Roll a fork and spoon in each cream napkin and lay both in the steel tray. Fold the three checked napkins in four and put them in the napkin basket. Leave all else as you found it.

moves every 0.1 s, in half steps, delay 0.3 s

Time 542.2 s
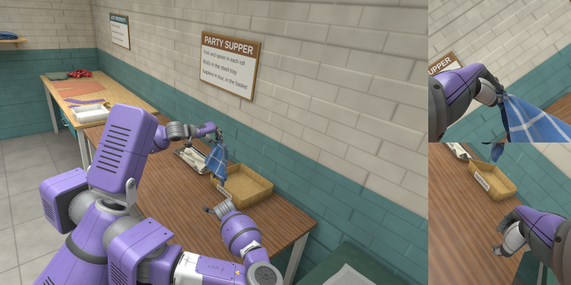C527 R539709454500600500549500587038t515521624i521573625m504574625r488574621e551662360 L522638519559574532435567465000t514459624i523447626m504448626r487453621e414658508

hold
hold
hold
hold
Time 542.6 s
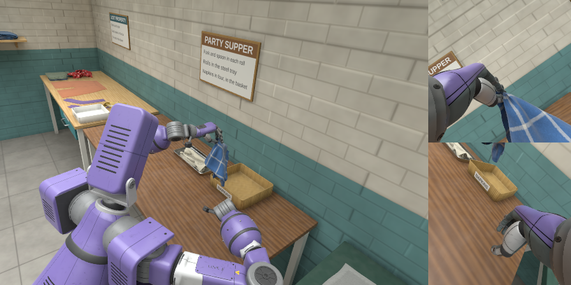C527 R539709454500600500549500587038t515521624i521573625m504574625r488574621e551662360 L522638519559574532435567465000t514459624i523447626m504448626r487453621e414658508

hold
hold
hold
hold
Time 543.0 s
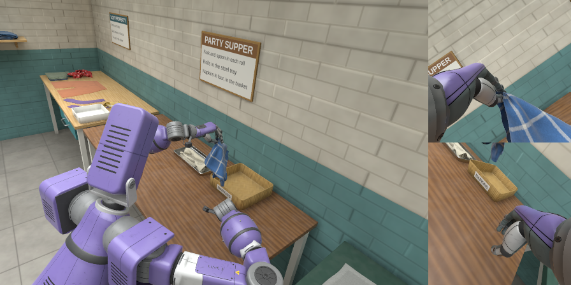C527 R539709454500600500549500587038t515521624i521573625m504574625r488574621e551662360 L522638519559574532435567465000t514459624i523447626m504448626r487453621e414658508

R503500497 L499506492499500502500e497496500
R504498495 L498514480497500503500e497496500
R506496492 L498524470498500506500
R508496491 L497532466496500507500
R509496489 L496536461495500509500
R510496488 L494540459494500511500
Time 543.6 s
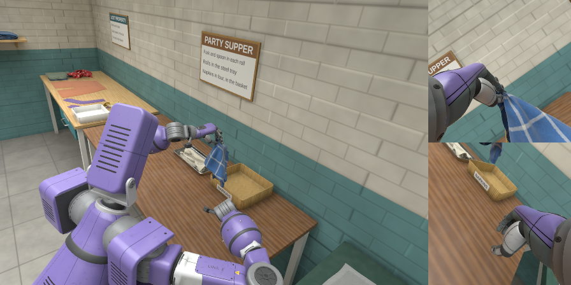C527 R540709453500600500549500587038t515521624i521573625m504574625r488574621e551661359 L522640516558575531434566464000t514459624i523447626m504448626r487453621e414658508

R510494488 L495542462494500511500
R510494488 L492544465494500511500
R510496488 L490544471494500511500
R509496486 L489546473494500511500
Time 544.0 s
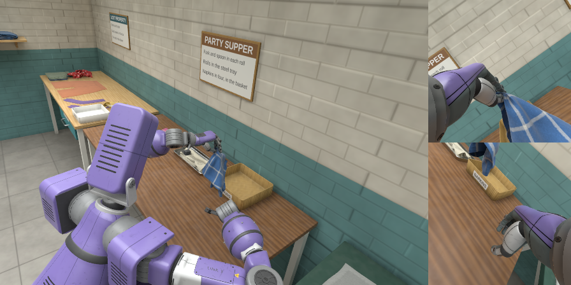C527 R542708451500600500549500587038t515521624i521573625m504574625r488574621e551661356 L521648508553580529430560462000t514459624i523447626m504448626r487453621e415660508

R509496486 L486546479494500511500
R510496488 L485548480494500511500e490510502
R512496489 L483548483494500511500
R510496488 L480552486494500511500
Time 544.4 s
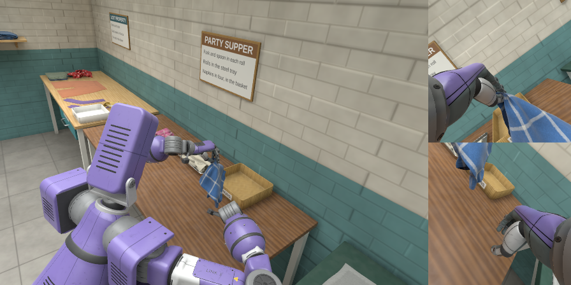C527 R543707448500600500549500587038t515521624i521573625m504574625r488574621e550660352 L518658502547585525426553460000t514459624i523447626m504448626r487453621e415663508

R510494488 L482554488494500511500
R509496489 L482554490494500511500
R510496488 L484552495493500512500
R510498488 L485548496494500511500
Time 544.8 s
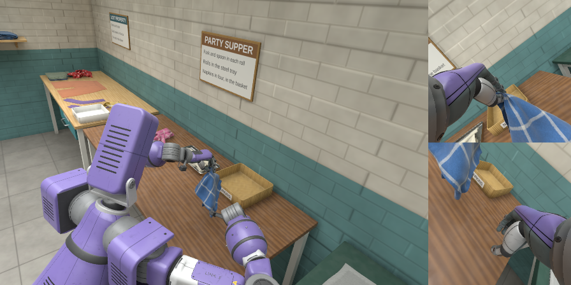C527 R546706445500600500549500587038t515521624i521573625m504574625r488574621e549660349 L514669498540589522422546457000t514459624i523447626m504448626r487453621e412667508

R509498489 L486546501495500509500
R508496491 L483542512e476514501
R508496491 L477542522499500504500e465512502
R508496491 L472538528
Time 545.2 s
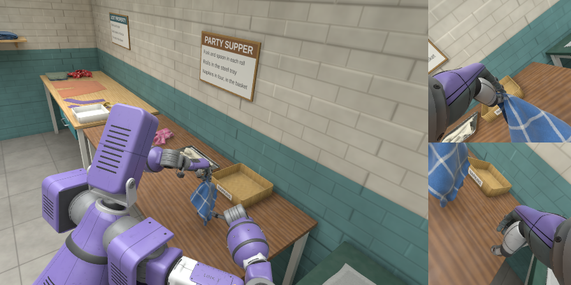C527 R548706443500600500549500587038t515521624i521573625m504574625r488574621e548660346 L511679497534592518419538456000t514459624i523447626m504448626r487453621e410671508

R506496492 L471532533499500502500
R505498494 L471526533499500502500
R504498495 L477518528
R503498497 L485512519499500502500
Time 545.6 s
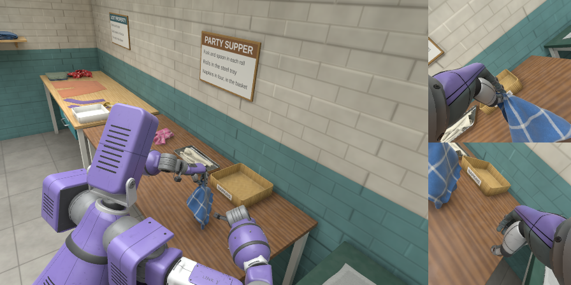C527 R549705441500600500549500587038t515521624i521573625m504574625r488574621e547659344 L506688502531593517418536455000t514459624i523447626m504448626r487453621e401674509

L492506509
R501500498
hold
hold
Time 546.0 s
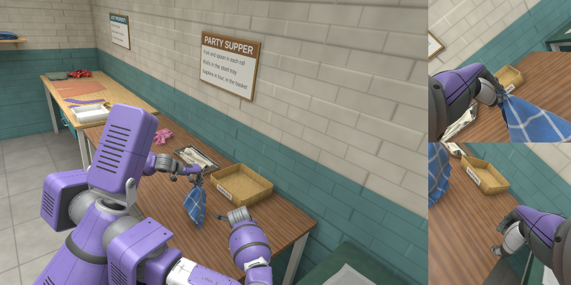C527 R550704440500600500549500587038t515521624i521573625m504574625r488574621e546659343 L501691507530594516418534455000t514459624i523447626m504448626r487453621e396675508

hold
hold
hold
L503508497
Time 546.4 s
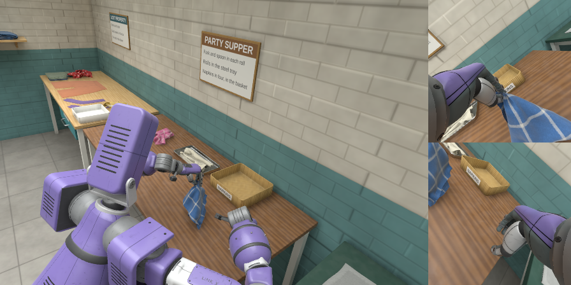C527 R550704440500600500549500587038t515521624i521573625m504574625r488574621e546659343 L501691507530594516418534455000t514459624i523447626m504448626r487453621e396675508

L505518494
L510530488
L514534486
L518538478500502503500
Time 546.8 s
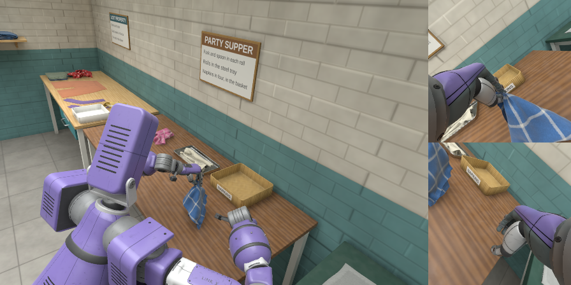C527 R550704440500600500549500587038t515521624i521573625m504574625r488574621e546659343 L501693506530594516418534455000t514459624i523447626m504448626r487453621e397676508

L520536475
L522534474497500503500e528512494
L524534471496500505500
L525532469
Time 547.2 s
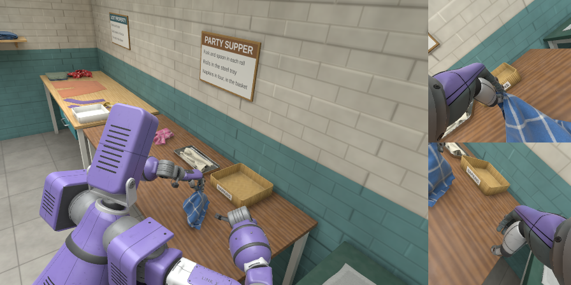C527 R550704440500600500549500587038t515521624i521573625m504574625r488574621e546659343 L505700503529594516417534456000t514459624i523447626m504448626r487453621e400681507

L525534469499500504500
L525532469499500504500
L525532469497500503500
L525534469
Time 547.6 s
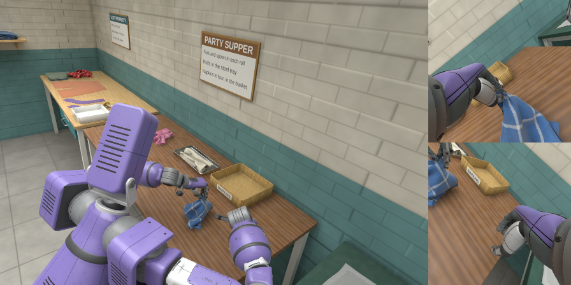C527 R550704440500600500549500587038t515521624i521573625m504574625r488574621e546659343 L510707497527595515416531455000t514459624i523447626m504448626r487453621e407684505

L525532469499500502500
L525532469e534514487
L525528469499500502500
L524526471499500502500
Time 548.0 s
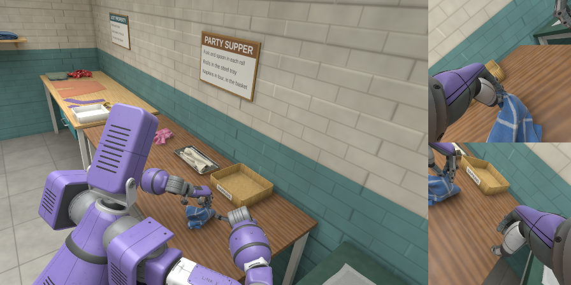C527 R550704440500600500549500587038t515521624i521573625m504574625r488574621e546659343 L515714490525596513416528455000t514459624i523447626m504448626r487453621e414688502

L520522475
L514518483499500502500
L510512488
L506506492
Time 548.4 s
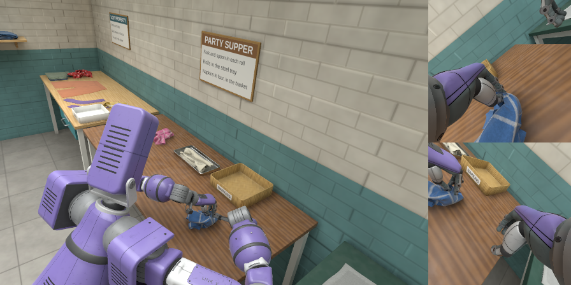C527 R550704440500600500549500587038t515521624i521573625m504574625r488574621e546659343 L520720484524596513415527454000t514459624i523447626m504448626r487453621e420691499

hold
hold
hold
L497498500t503484493i497511495m500505496r500497501
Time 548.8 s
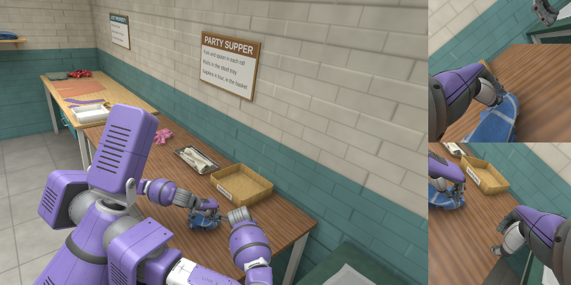C527 R550704440500600500549500587038t515521624i521573625m504574625r488574621e546659343 L522722481523597512415526454000t514459624i523447626m504448626r487453621e422692498

L497496500500500503500t502499498i498498499m500493499r500491501
L499486502t501517500i499483500m500482500r499477501
L503474503498500506500t501524501i499481500m500479500r500476501
L503466503496500507500t500522501i499481499m500483499r501485499
L503460503496500507500t500511500i499490499m500492499r501490499e515470507
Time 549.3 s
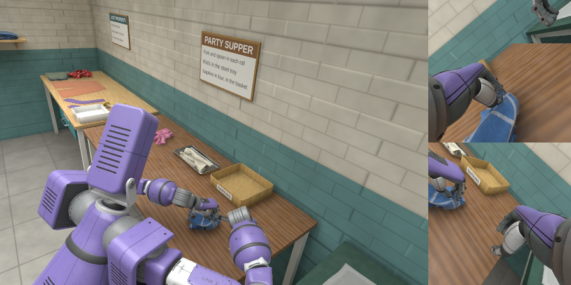C527 R550704440500600500549500587038t515521624i521573625m504574625r488574621e546659343 L521721482522597512415525454006t515462623i522442626m504440625r487443622e423691498

L499460507495500509500t500503500m500497500e514464509
L496460512495500509500
L489464520494500511500r500499500
L485468524494500511500
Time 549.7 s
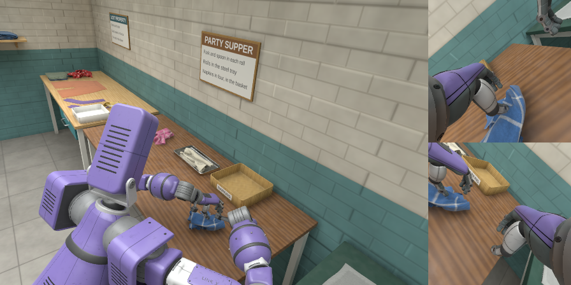C527 R550704440500600500549500587038t515521624i521573625m504574625r488574621e546659343 L522713482517598510414519454044t515483624i521424625m504424625r487424622e426685500

L484476529495498509500
L484486526495500509500
L484494526
L483498527497500503500
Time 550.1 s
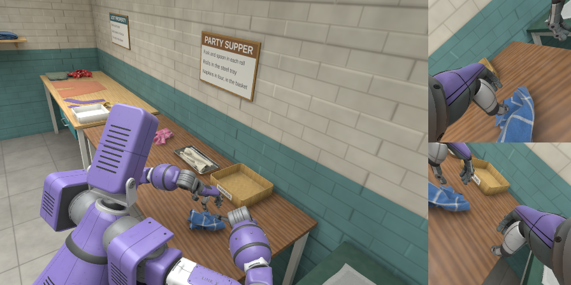C527 R550704440500600500549500587038t515521624i521573625m504574625r488574621e546659343 L519706487509599506413511453044t515483624i521423625m504423625r487423622e425680502

L481502526497500503500
L482502529
L482502529497500503500
L480502530
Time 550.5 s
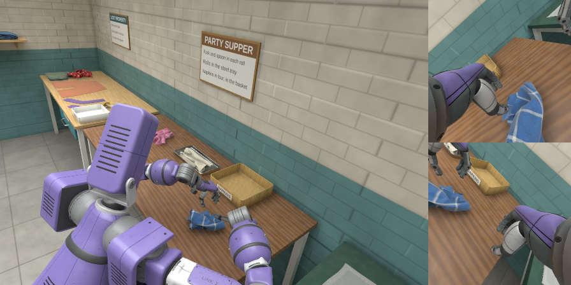C527 R550704440500600500549500587038t515521624i521573625m504574625r488574621e546659343 L515706492506600504412507453044t515483624i521423625m504423625r487423622e421679504

L479502529500500503500
L478504531500500503500e474492510
L476504532497500503500
L475506534
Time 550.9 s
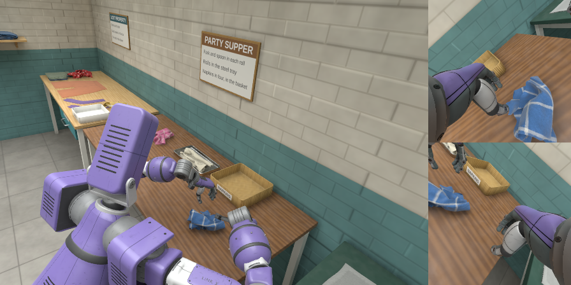C527 R550704440500600500549500587038t515521624i521573625m504574625r488574621e546659343 L511706499504600503412505453044t515483624i521423625m504423625r487423622e416679505

L476506532499498502500
L480506528500500503500
L485506521500500503500
L490504515499500502500
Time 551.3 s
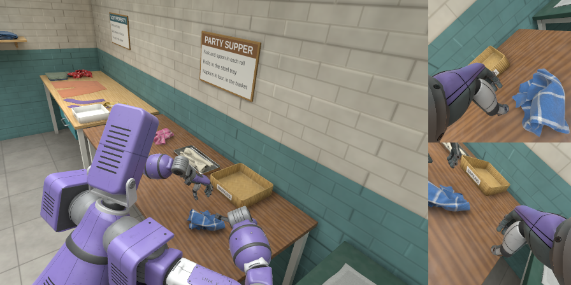C527 R550704440500600500549500587038t515521624i521573625m504574625r488574621e546659343 L506707505503600501412503452044t515483624i521423625m504423625r487423622e411678507

L495502509
hold
hold
hold
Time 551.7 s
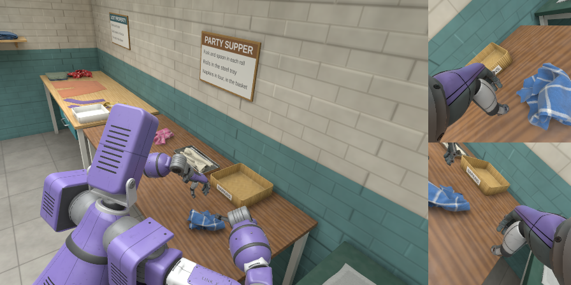C527 R550704440500600500549500587038t515521624i521573625m504574625r488574621e546659343 L503708509501600501412502452044t515483624i521423625m504423625r487423622e408678507

L504506493500502500500t500495500i500504500m500505500r500505500
L507510485499506502500
L511518478499508504500i500504500m500505500r500505500
L513522475499510504500t500499500i500500501m501500500
L513530472497512503500t500493499i500503500m500502500
